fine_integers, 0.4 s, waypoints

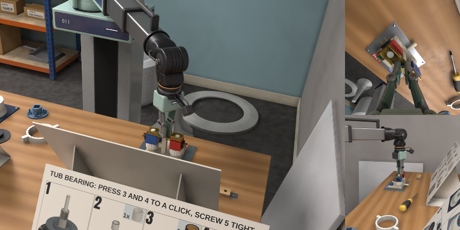R 616 514 98, 0 0 -100, 80 -61 0, 8. Base. Camera 1582 765 752, -83 -20 -51, -28 96 8
61574,51393,9774,28150,13934,-26,783,0,0,0

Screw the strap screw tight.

61595,51393,9793,27909,14420,-24,2328,0,8,4
